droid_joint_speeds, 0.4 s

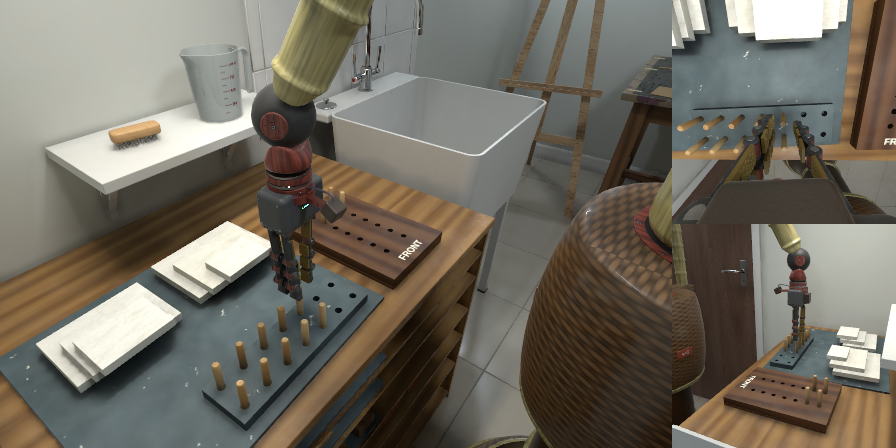R joints -36 24 37 90 -1 28 24, 473 317 847, 0 -1 -100, 21 -98 1, 30. Torso joints 265. Base. Camera 42 613 1310, 62 -55 -56, -67 -75 -1

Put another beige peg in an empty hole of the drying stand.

[0.00, 0.09, 0.03, -0.05, 0.04, -0.07, -0.04, 0.82, 0.000, 0.000, 0.000, 0.000]
